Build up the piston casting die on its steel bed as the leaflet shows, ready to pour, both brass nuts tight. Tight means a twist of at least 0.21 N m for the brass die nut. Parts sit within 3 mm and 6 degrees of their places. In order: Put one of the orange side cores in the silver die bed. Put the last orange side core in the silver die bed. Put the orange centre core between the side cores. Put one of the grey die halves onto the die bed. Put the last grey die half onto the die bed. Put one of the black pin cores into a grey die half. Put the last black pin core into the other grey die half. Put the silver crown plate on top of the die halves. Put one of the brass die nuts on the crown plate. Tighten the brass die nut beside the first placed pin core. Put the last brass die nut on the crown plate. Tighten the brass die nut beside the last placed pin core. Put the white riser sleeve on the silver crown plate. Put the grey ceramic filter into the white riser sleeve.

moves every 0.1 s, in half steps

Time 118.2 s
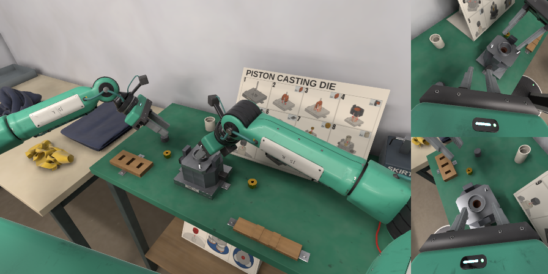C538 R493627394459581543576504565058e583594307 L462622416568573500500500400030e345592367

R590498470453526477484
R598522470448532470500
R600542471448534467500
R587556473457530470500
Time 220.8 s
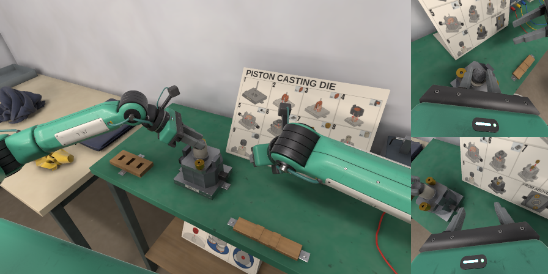C538 R532621378493573568599500510071e604583277 L490620396574567510514499401040e360600372

L499498499
hold
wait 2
L487490499500498500500
L475480503500496500500
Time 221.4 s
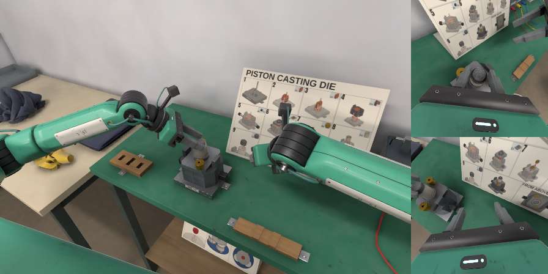C538 R532621378493573568599500510071e604583277 L490620396574567510514499401044e359600372

L458464524500492503500
L449452545499486507500
L452452562499482510500
L460460567499480510536
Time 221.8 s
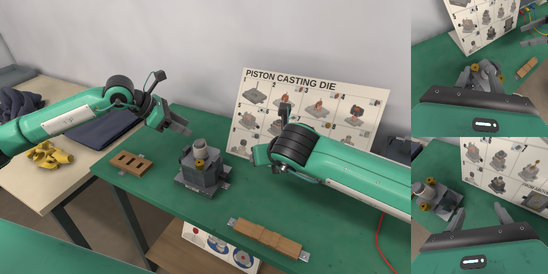C538 R532621378493573568599500510071e604583276 L480611405570570517524499403044e354594372

L471472553499482507500
L482482533500488506500
L490490516
hold
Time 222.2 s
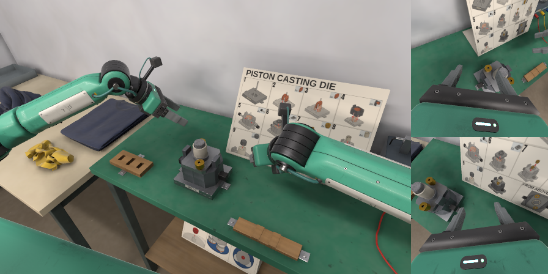C538 R532621378493573568599500510071e604583277 L475607414565573523533500406080e354590373

hold
hold
hold
hold
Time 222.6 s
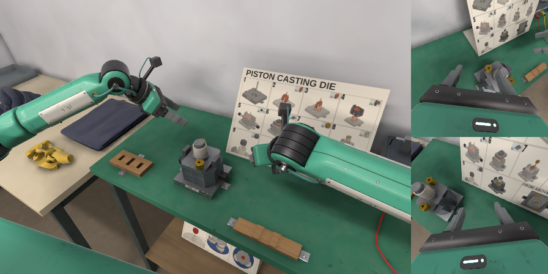C538 R532621378493573568599500510071e604583277 L475607414565573523533500406080e354590373

hold
hold
hold
hold
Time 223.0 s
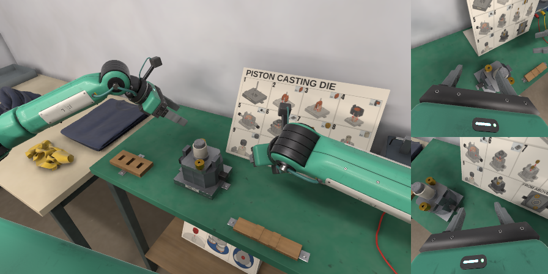C538 R532621378493573568599500510071e604583277 L475607414565573523533500406080e354590373

done
